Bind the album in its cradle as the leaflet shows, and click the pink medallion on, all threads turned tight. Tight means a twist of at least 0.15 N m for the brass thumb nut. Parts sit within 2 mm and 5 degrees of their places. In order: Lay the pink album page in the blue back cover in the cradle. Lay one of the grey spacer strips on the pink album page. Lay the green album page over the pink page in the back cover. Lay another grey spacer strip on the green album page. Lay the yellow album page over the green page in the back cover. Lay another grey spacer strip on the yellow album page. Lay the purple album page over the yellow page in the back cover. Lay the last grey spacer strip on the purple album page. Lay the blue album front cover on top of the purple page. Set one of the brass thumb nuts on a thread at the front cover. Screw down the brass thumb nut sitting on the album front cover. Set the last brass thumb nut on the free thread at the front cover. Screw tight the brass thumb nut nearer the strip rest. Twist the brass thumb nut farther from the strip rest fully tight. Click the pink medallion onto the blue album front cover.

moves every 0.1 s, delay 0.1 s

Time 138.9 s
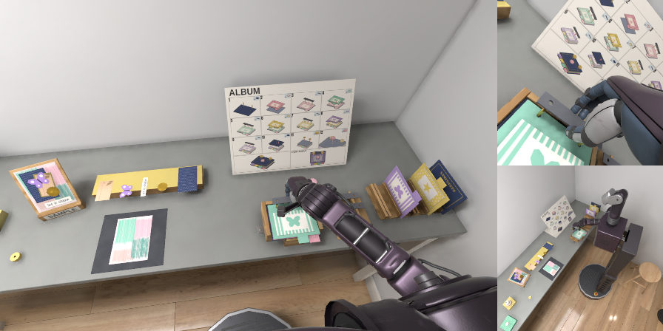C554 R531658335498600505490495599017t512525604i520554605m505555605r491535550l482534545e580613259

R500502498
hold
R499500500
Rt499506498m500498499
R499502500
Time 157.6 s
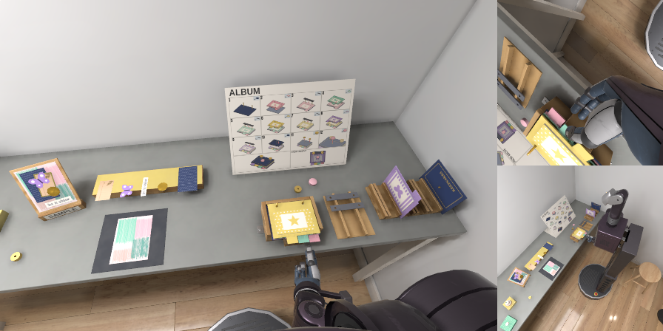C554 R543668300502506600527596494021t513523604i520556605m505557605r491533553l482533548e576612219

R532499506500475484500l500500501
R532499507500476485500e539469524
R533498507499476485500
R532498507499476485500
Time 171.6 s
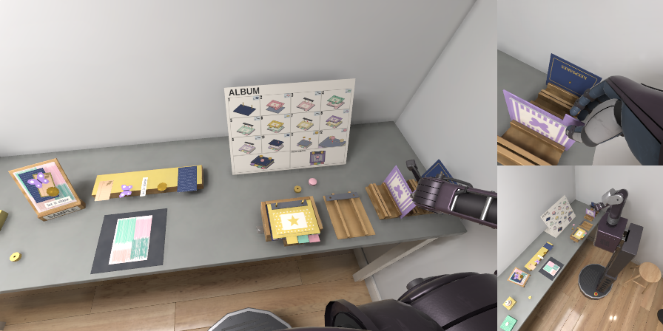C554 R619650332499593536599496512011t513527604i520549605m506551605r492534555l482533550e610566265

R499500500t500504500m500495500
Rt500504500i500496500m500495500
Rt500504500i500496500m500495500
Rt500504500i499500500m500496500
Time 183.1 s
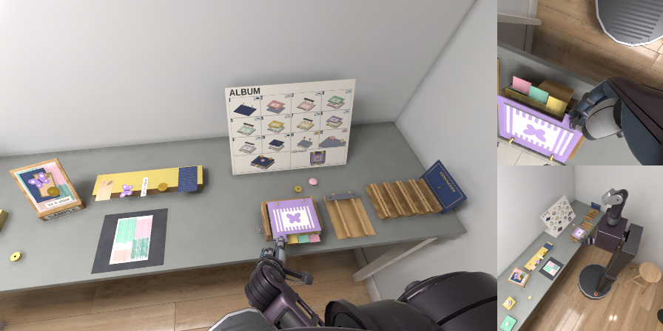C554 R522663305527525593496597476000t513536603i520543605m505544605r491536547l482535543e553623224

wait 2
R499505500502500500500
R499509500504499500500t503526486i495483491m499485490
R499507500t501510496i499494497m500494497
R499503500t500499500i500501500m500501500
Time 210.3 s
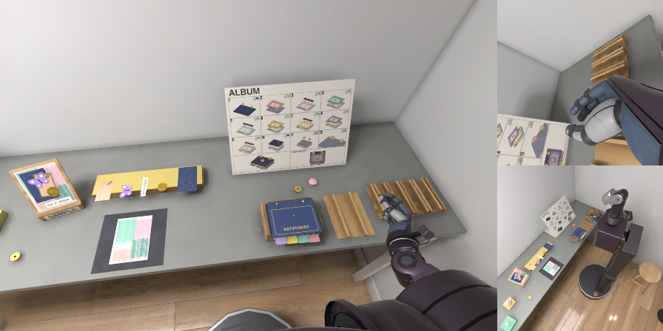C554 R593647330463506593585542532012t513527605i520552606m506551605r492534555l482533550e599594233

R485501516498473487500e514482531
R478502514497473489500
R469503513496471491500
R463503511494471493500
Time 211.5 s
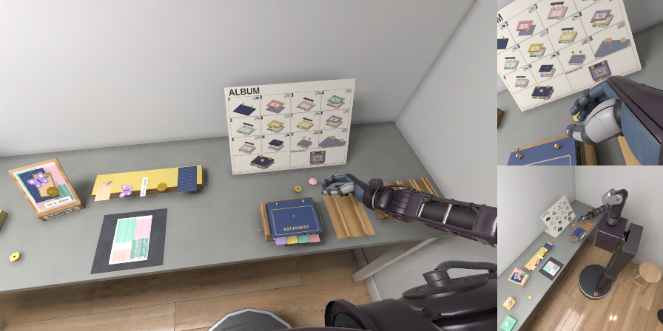C554 R553651339415552504521526594012t513527605i520552606m506551605r492534555l482533550e604577272

R471497492502486480500
R474496490503488478500
R475495487505489476500
R476494485507489474500
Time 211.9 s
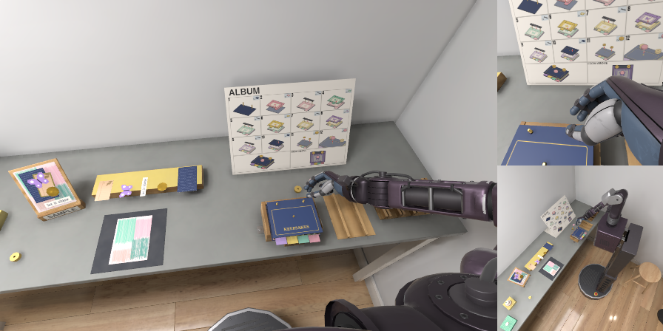C554 R542651336433574490509520598012t513527605i520552606m506551605r492534555l482533550e603569281

R477495483508489473500
R477495483508490473500e486502519
R476496484508490473500e481505524
R475497484508490473500
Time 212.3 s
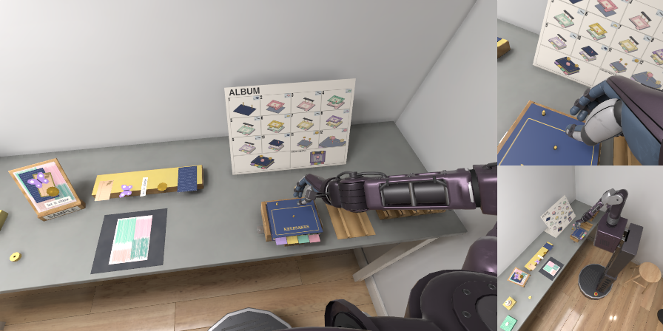C554 R534649330467594492499508600012t513527605i520552606m506551605r492534555l482533550e599567288

R476500486507492478500
R480503490505496486500
R487504494503498493500
R495502498501499497500
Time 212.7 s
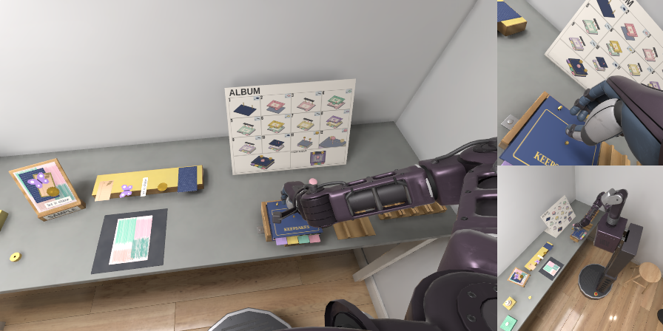C554 R526649325498600499489500599012t513527605i520552606m506551605r492534555l482533550e589573298

hold
hold
hold
hold
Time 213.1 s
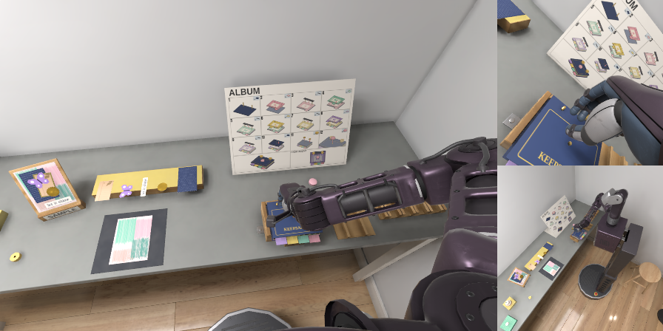C554 R525650324500600500488500599012t513527605i520552606m506551605r492534555l482533550e587574299

hold
R498500499
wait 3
B500501500
R500499499 B502506502
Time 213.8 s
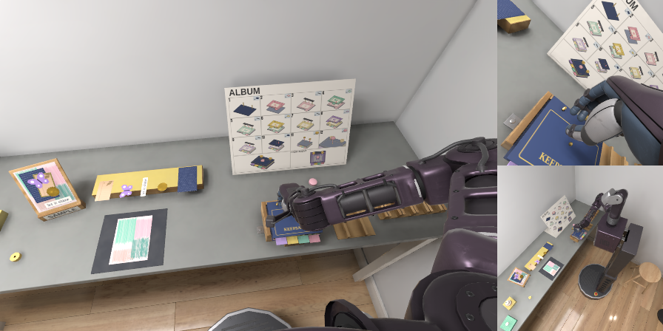C554 R524650324500600500488500599012t513527605i520552606m506551605r492534555l482533550e587574300

B504514504
B506524507
R495500500 B508534510
B510542513
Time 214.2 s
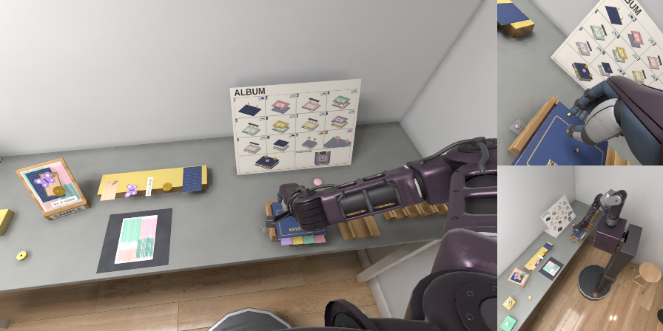C554 R524650324500600500488500599012t513527605i520552606m506551605r492534555l482533550e585574300

B512549515
B514555516
B515560518
B516564519
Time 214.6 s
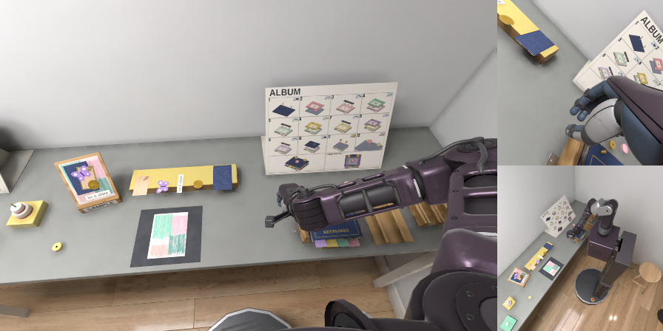C554 R524650324500600500488500599012t513527605i520552606m506551605r492534555l482533550e586574300

B516568520
B517570521
B517570521
B516568520
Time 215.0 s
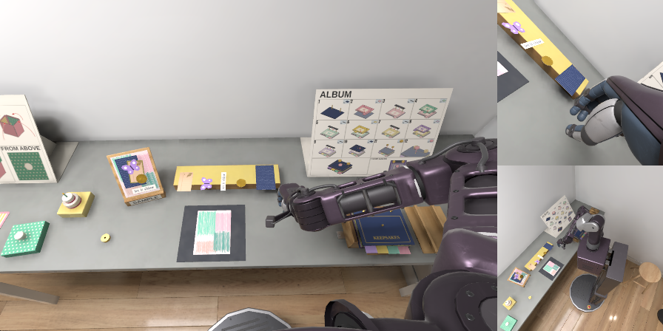C554 R524650324500600500488500599012t513527605i520552606m506551605r492534555l482533550e586574299

B516566519
B515562519
B514558518
B512551515
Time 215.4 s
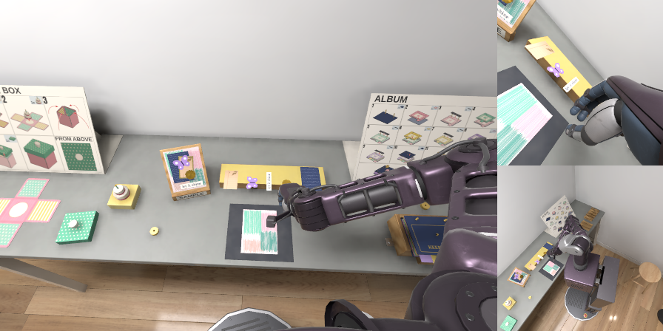C554 R525650324500600500489500599012t513527605i520552606m506551605r492534555l482533550e587574299

B511544513
B509536511
B507527508
B504518505
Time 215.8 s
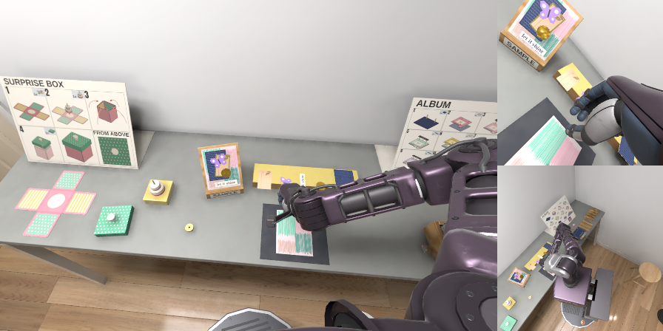C554 R525650324500600500489500599012t513527605i520552606m506551605r492534555l482533550e588574299

B502509503
hold
hold
hold
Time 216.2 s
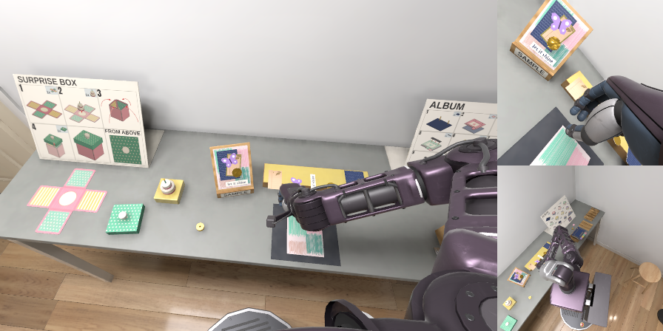C554 R525650324500600500489500599012t513527605i520552606m506551605r492534555l482533550e588574299

hold
hold
hold
hold
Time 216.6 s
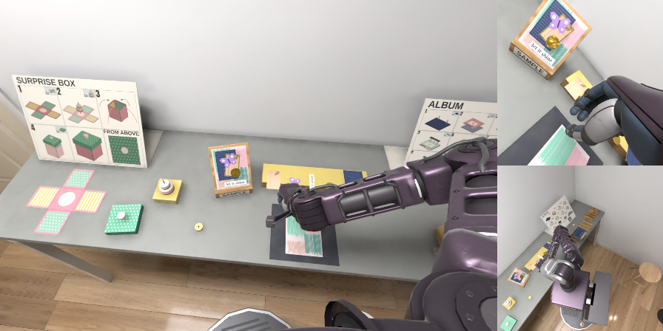C554 R524650324500600500488500599012t513527605i520552606m506551605r492534555l482533550e587574299

hold
R498493499t500492500i500508500m500508500
R494487499500499500500t500488500i500512500m500513500
R482493498500495501500i500511500
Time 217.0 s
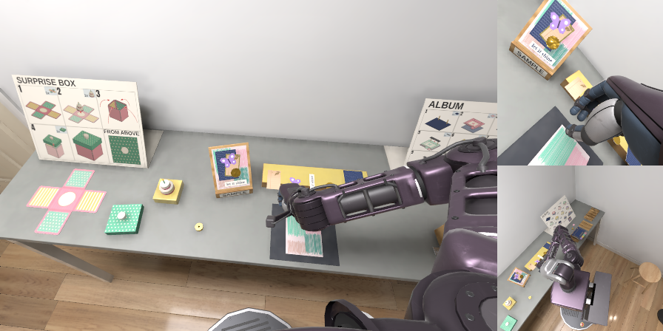C554 R524649324500600500488500599015t513526605i520553606m506553605r492534555l482533550e587574299

R468505497499492502500
R457516496499489502500e470515517
R451521495499488502500e464519517
R448523495499488502500e461520515
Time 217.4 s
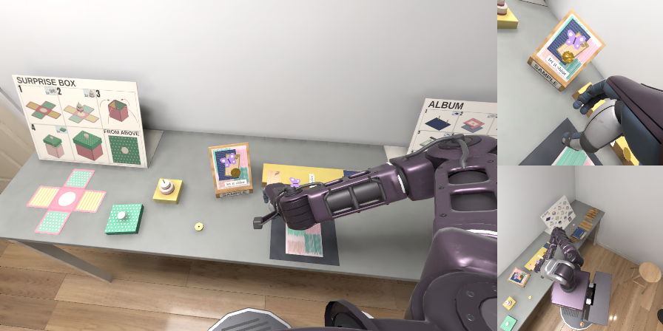C554 R513650323498600499478500598036t513515605i520564606m506564605r492534555l482533550e580577304

R448522496500488502500e459520512
R447520497500488501500e457518510
R447518498500489500500e454516508
R446515499501490499500e451513507
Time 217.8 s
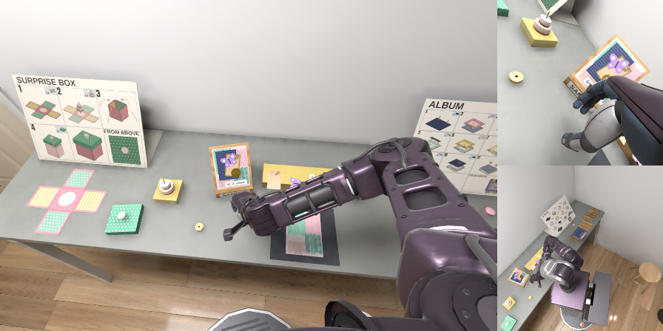C554 R492660322496600498462501592037t513515605i520564606m506564605r492534555l482533550e562585310

R445513500502490499500e450510505
R448512500502490498500e451509501
R454512501502492498500e456507498
R470513500501495499500
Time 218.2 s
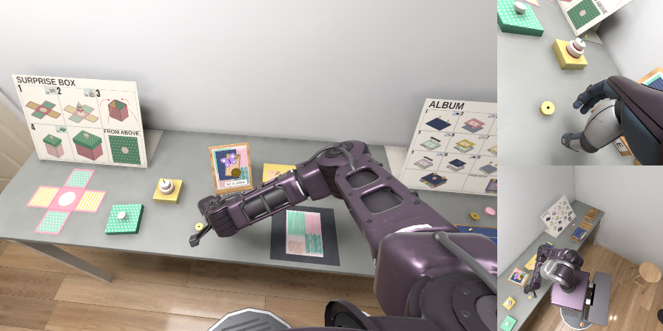C554 R470666322499600499448500586037t513515605i520564606m506564605r492534555l482533550e542590312

R485514499501497500500
R496509499
hold
hold
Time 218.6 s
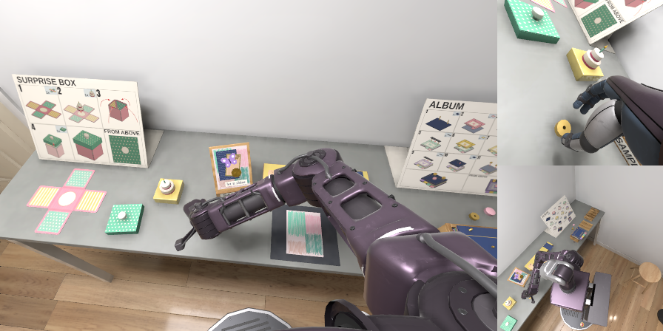C554 R462671323500600500444500583037t513515605i520564606m506564605r492534555l482533550e533592310

hold
R499500499
R499501499
R500505499
R500511499
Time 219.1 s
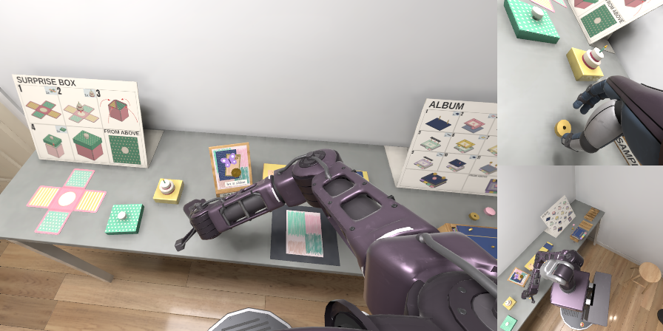C554 R461671323500600500444500583037t513515605i520564606m506564605r492534555l482533550e533593310

R500515499
R500516499
R499514499
R499511499t500507500i500493500m500494500
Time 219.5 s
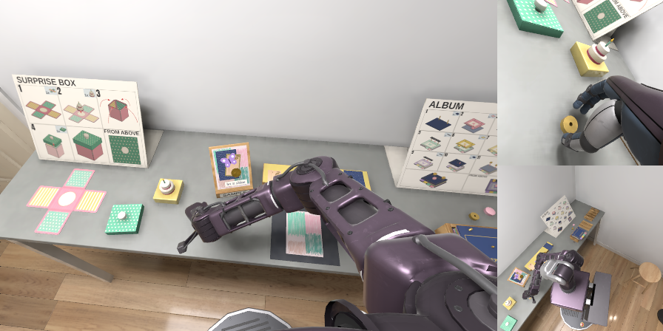C554 R462677323500600500444500583037t513515605i520564606m506564605r492534555l482533550e532596307

Rt500512500i500488500m500488500
Ri500491500m500488500
Rt500506499i499496499m500497499
R500500499t501513496i499494498m499495498r500500498l500501498
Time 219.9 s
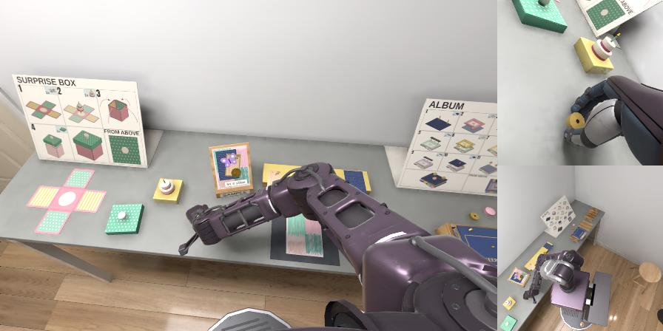C554 R462680323500600500444500583020t513523605i520555606m506556606r492534555l482533550e531598306

Rt502521492i498491497m499492496l500500498
Rt502521492i499490497m499490496r500500497
Rt501513496i499492498m500492497l501500498
R499498500m500491497r500500498
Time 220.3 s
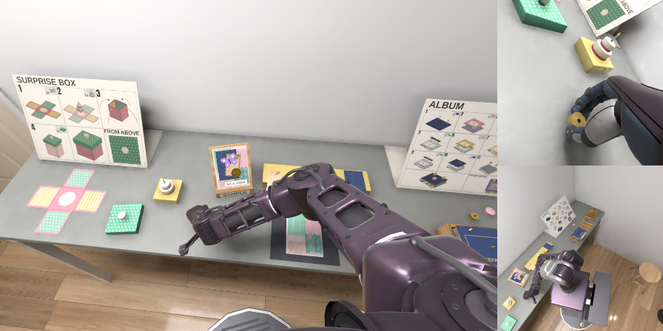C554 R462680323500600500444500583016t513526604i520554605m505556605r492533553l482533548e531598306

R499492500r500500498l501501498
R502484499500500499500r500500498l500500498e504488509
R512478497497499498500
R524475495495497498500m500492497r500500498l500500498
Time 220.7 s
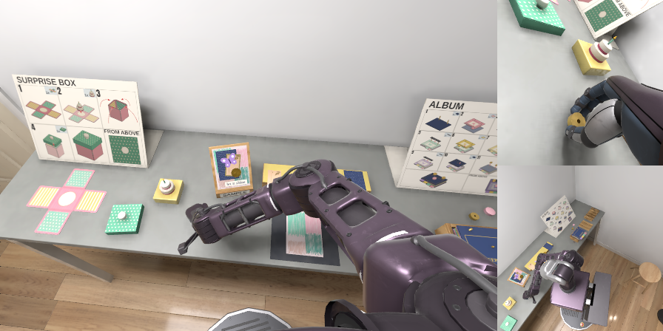C554 R462677323500600500444500583017t513525604i520553605m505556605r492533551l483534546e532596308

R537474492492495497500t501515496r500500498
R546474491491494496500t501517494i499492497m500491496e543467515
R551474490490493495500t501519493i499491497m500490496r500501498l500501499e544464512
R552476491490493495500t502520493e545463507
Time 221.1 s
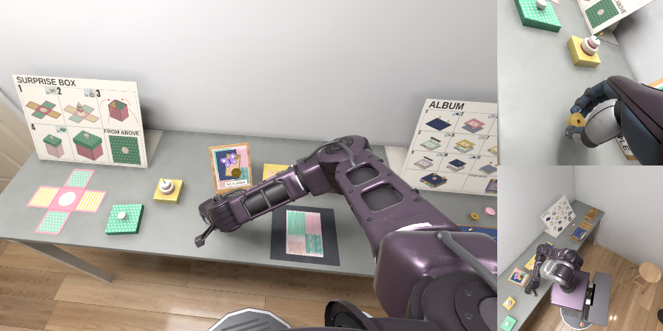C554 R476666320504599491439510579017t513525604i520553605m505556605r492533549l482534544e546585314

R552477494491492496500i498491497m499489496e545463502
R552478498493491498500r500501499l500501499e545463497
R553479507498490500500
R551482517504490503500e552476480
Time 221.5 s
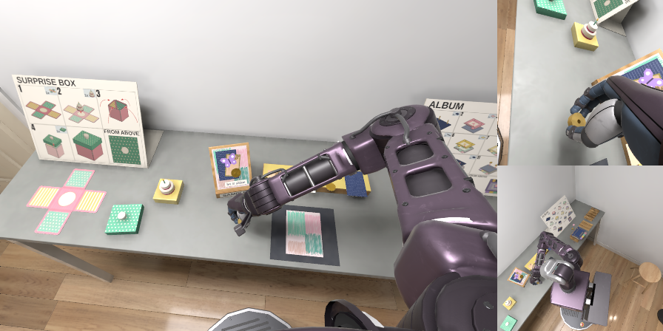C554 R498656317511597480432522570016t512525604i520552605m505555605r492534548l482535543e565570315

R544487527510490507500t502517494i499493498m500491496r499501500e548488474
R535492532513491509500t502515495i499494498m500492497e539493475
R524498526511493507500t502517494i499493498m500491496e523498483
R514502517508495505500t502519493i499491497m500490496e513502489
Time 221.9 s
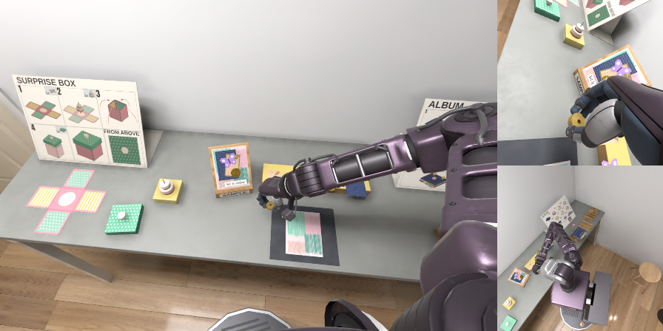C554 R516651327504600493421508561016t512525604i520553605m504555605r491535547l482535542e584563306

R506502508t502520493
R501501502t501513496i499494498m501492497r500501499
hold
hold
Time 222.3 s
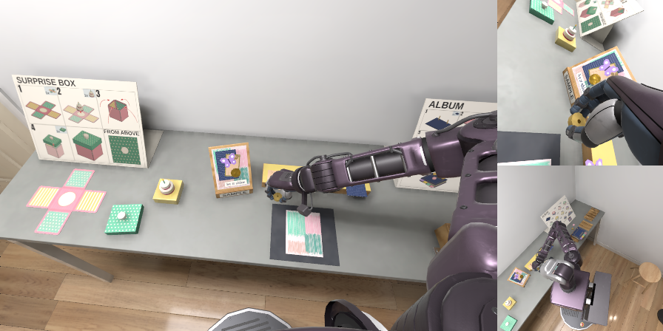C554 R520651332500600500418500558016t512526604i521552605m505556605r491536547l482535542e587564303

Rt501514496
B499496499
B497490497
B495482495
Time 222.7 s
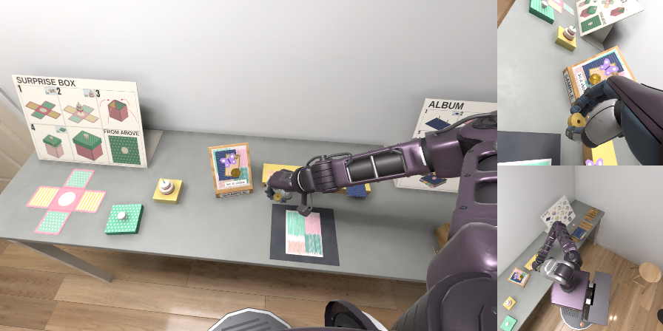C554 R520651332500600500418500558017t512525604i520552605m506555605r491536547l482535542e588564303

B494475493
B492469490
B490463488
Rt503515496i499495499 B488457487
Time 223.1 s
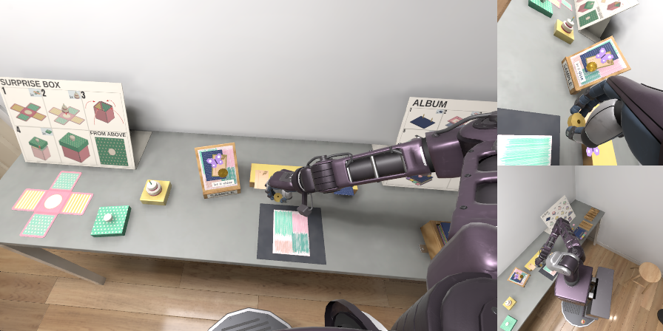C554 R521652332500600500418500558017t512525604i520552605m506555605r491536547l482535542e588564303

B487452486
B486448484
B486444483
B485441482
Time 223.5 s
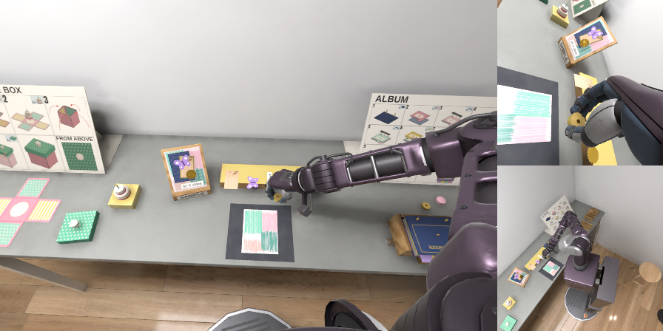C554 R521652332500600500418500558017t513525605i520553605m506556605r491536547l482535542e588564303

B484440482
B483439482
B483439482
B483440482
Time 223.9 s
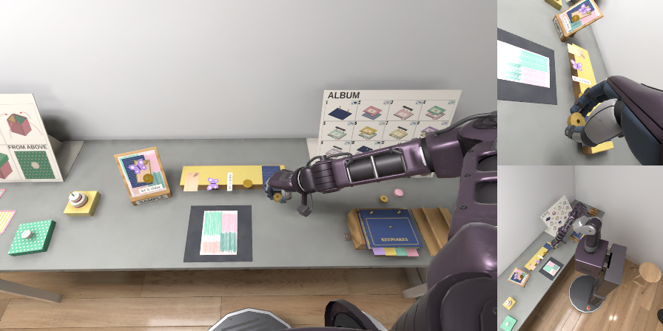C554 R520652332500600499418500558017t513525605i520553605m506556605r491536547l482535542e587564302

B484442482
B485444483
B486449484
B487453486
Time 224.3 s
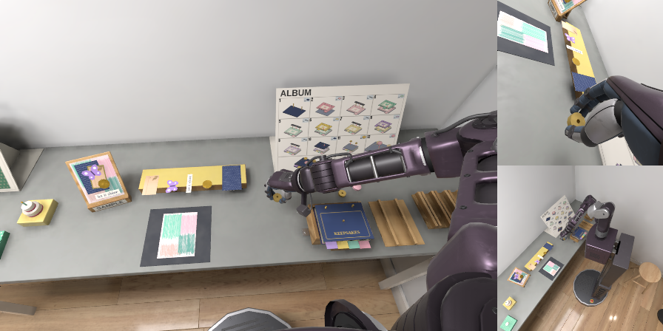C554 R520651332500600500418500558017t513525605i520553605m506556605r491536547l482535542e586564303

B489457487
B490463489
B492469490
B494475492
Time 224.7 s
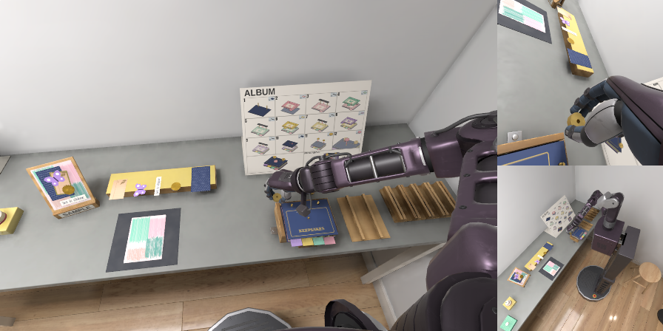C554 R520651332500600500418500558017t513525605i520553605m506556605r491536547l482535542e586564303

B496483495
B497490497
hold
hold
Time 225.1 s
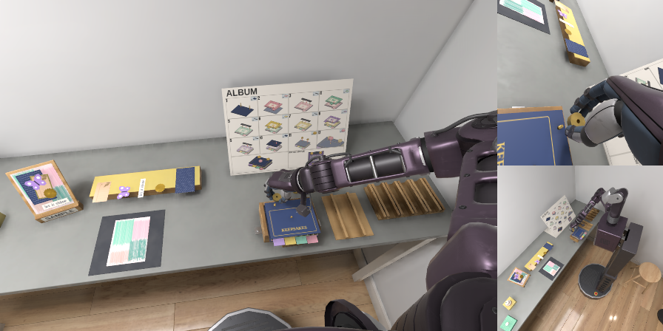C554 R519651332500600500418500558017t513525605i520553605m506556605r491536547l482535542e586564303

hold
hold
hold
hold
